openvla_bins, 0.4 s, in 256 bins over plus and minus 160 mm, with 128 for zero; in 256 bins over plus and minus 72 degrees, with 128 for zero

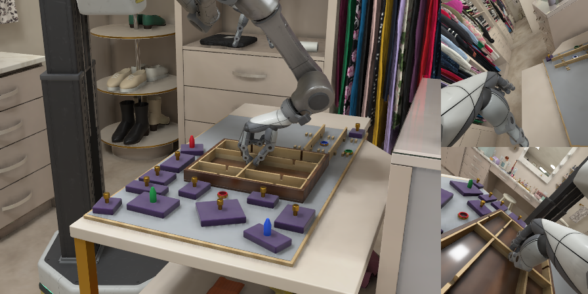R 86 34 1381, -16 91 39, -95 -25 20, 0, tips 18 47 132, 24 63 135, 7 61 134, -11 43 71. L 109 -344 1817, 0 94 35, -100 0 0, 104, tips 9 10 133, 25 -112 135, 6 -113 135, -11 -113 131. Base. Camera 563, 0 -94 -35

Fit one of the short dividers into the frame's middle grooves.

128 128 128 128 128 128 50 121 95 139 128 147 133 130 148 133 128 128 128 128 128 128 128 128 128 255 128 128 128 128 128 128 128 128 128 128 128 128 128 128 128
